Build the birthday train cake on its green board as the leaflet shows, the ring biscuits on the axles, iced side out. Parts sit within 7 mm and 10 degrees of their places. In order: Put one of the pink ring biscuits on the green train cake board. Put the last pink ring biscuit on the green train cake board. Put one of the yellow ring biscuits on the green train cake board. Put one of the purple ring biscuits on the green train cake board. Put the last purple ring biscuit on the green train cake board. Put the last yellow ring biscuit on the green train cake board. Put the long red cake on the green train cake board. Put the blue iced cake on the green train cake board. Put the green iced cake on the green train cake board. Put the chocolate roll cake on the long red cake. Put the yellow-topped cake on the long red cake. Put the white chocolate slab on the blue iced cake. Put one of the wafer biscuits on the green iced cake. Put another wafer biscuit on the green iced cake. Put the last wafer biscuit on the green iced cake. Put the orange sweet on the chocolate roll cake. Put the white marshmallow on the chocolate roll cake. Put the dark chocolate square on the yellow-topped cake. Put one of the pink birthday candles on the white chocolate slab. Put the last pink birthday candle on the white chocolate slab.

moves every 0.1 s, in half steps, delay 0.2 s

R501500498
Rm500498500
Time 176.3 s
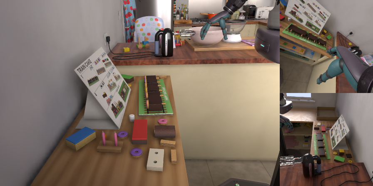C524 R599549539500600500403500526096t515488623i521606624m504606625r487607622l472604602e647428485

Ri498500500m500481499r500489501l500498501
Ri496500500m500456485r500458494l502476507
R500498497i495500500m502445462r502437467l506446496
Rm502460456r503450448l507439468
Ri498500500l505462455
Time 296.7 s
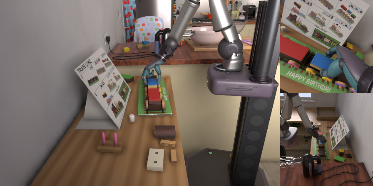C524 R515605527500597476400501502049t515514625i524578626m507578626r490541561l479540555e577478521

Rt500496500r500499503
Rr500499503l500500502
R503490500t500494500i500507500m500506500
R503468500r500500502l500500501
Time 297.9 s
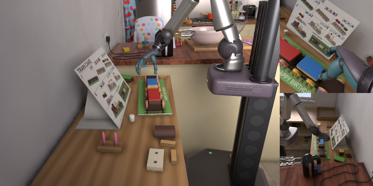C524 R507593538496598479402492481078t515500625i524593626m507593626r491540566l479539559e581476523

R437518598509458509500
R441518593510460507500
R444518588511462505500
R447516585511462505500
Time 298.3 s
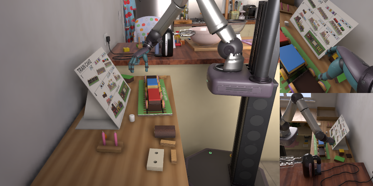C524 R496595555496598483411489456078t515500625i524593626m507593626r491540566l478539559e567485533

R449514581509464504500
R452514577510464503500
R453516569510466503500
R455520563512466501500
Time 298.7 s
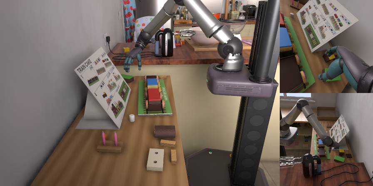C524 R487598570497599488423490438078t515500625i524593626m507593626r491540566l478539559e557496542

R455524556512468501500
R456528547513468499500
R459532537511468498500
R464534526511472498500
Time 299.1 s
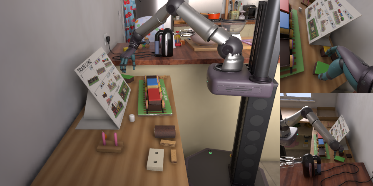C524 R480601580498600494436494423078t515500625i524593626m507593626r491540566l478539559e549508550

R472530515508478499500
R484520506
hold
hold
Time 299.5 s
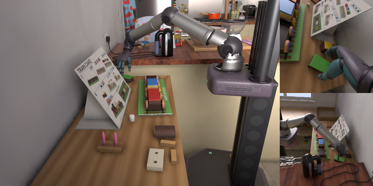C524 R474607585500600499449499414078t515500625i524593626m507593626r491540566l478539559e543521554

R503498500
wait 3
R501508498500498500500t500503500i500497500m500495500
R502518497
R502528497t500503500i500496500m500495500
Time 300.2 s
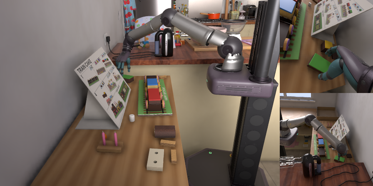C524 R473608585500600500450500413078t515500625i524593626m507593626r491540566l478539559e542523554

R502532497t500503500i500497500m500495500
R502534497t500503500i500496500m500495500
R501534498t500503500i500496500m500495500
Rt500503500i500496500m500495500
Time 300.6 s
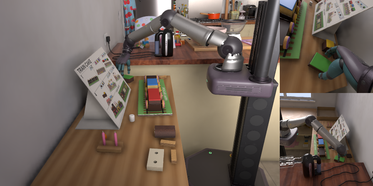C524 R473611585500600500451500413069t515504625i524589626m507587626r491540566l478539559e542525555

Rt500503500i500496500m500495500
R503502500t500503500i500496500m500494500
Rt500503500i500496500m500494500
R503500500t500503500i500495500m500494500
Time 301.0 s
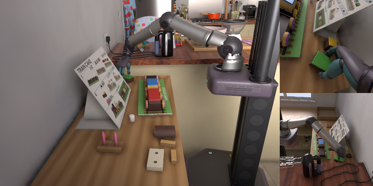C524 R473616585500600500451500413060t515507625i524584626m507581626r491540566l478539559e541527555

Rt500499500i500495500m500500499
Ri500495500
Ri500494500
Ri500494500
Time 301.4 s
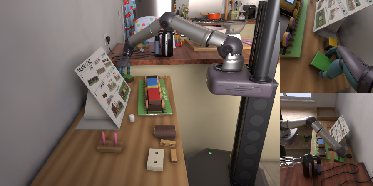C524 R473616585500600500451500413054t515508625i524578626m507576626r491540566l478539559e541527555

Rt500504500i500498500m500498500r499500499
Rt500506500i500500499r499500498l501501498
Rt501507500i500500499m500497500r500500497
Ri499497500r500500497l501500497
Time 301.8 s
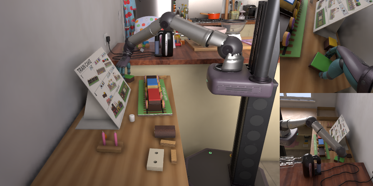C524 R473616585500600500451500413054t515506625i524574626m507577625r490540566l478539559e541527555

Rt501504500i499496500l500500498
R502498497r500501498l500500498
Rt500504500
hold
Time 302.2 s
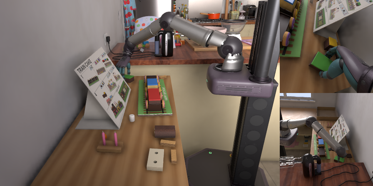C524 R473616585500600500451500413051t515509625i524575626m507575625r490540562l479540556e541527555

hold
Rt500505500m500497500r500501499
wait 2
R509474501500512500500
R518452503499522502500e523444492
R531434498499532502500
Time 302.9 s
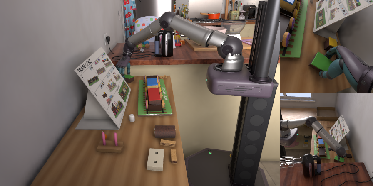C524 R473616584500600500451500413049t515510625i523574626m506574625r490542561l479540555e541527555

R544432490499536502500
R551436480499538502500
R554442470499540502500
R558446463499542502500t500505499i500496499m500498499
